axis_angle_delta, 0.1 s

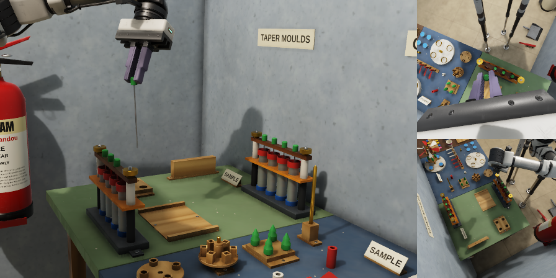R 580 -126 1143, -47 -4 -88, -9 100 0, 12. Base. Camera -181 -710 1237, 86 46 -23, 48 -88 3

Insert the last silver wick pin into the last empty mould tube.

position: -2.4 -0.5 -0.4; rotation: -0.05 0.23 0.97 10.0; gripper: 0.0
